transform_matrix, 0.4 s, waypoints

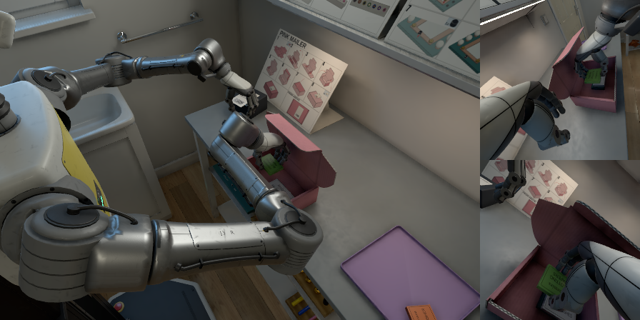R 617 33 913, 2 0 -100, 100 -1 2, 49, tips 13 17 134, 25 82 135, 7 83 135, -11 79 131. L 635 237 979, -6 -6 -100, -70 72 0, 32, tips 15 -26 134, 25 -75 135, 7 -75 136, -11 -75 131. Base. Camera 212 -545 1637, 32 63 -71, 86 -51 -7
right matrix: 0.010 1.000 0.020 0.617 1.000 -0.009 -0.005 0.033 -0.005 0.020 -1.000 0.913; gripper: 0.049; thumb: 0.013 0.017 0.134; index: 0.025 0.082 0.135; middle: 0.007 0.083 0.135; ring: -0.011 0.079 0.131
left matrix: -0.713 -0.699 -0.064 0.635 -0.696 0.715 -0.056 0.237 0.085 0.005 -0.996 0.979; gripper: 0.032; thumb: 0.015 -0.026 0.134; index: 0.025 -0.075 0.135; middle: 0.007 -0.075 0.136; ring: -0.011 -0.075 0.131
base: 0.000 0.000 0.000

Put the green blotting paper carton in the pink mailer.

right matrix: -0.027 0.999 0.026 0.618 1.000 0.027 0.003 0.068 0.002 0.026 -1.000 0.839; gripper: 0.034; thumb: 0.013 0.032 0.132; index: 0.025 0.074 0.134; middle: 0.006 0.078 0.134
left matrix: -0.715 -0.696 -0.064 0.635 -0.693 0.718 -0.061 0.237 0.089 0.001 -0.996 0.979; gripper: 0.033; thumb: 0.014 -0.026 0.134; index: 0.024 -0.074 0.135; middle: 0.007 -0.074 0.135
